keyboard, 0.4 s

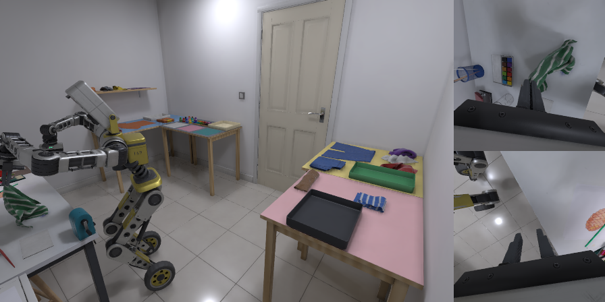R -1079 517 1265, -7 100 -5, -83 -8 -55, 30. L -1022 465 904, -27 94 -18, 71 33 62, 2. Base. Camera 1429, -1 34 94, 100 2 0

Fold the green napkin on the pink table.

L> d16 r68 w6 k6 e7 j6 x2
